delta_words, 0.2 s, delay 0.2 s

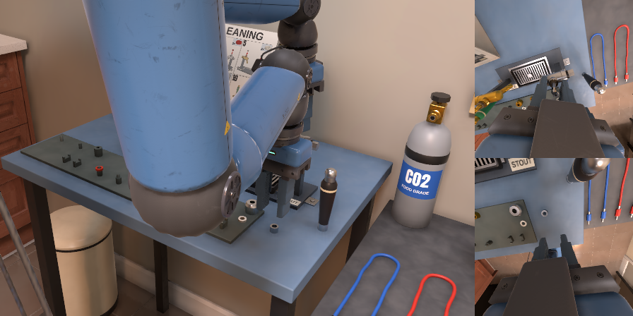R 78 433 673, 0 100 0, 85 0 -53, 28. L 130 357 848, 10 99 5, 49 0 -87, 28. Base. Camera 1360, 2 46 89, 100 -4 0

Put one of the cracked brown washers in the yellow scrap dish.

R right 0 tipaway 0 L right 0 tipaway 0 close 28 B500500500
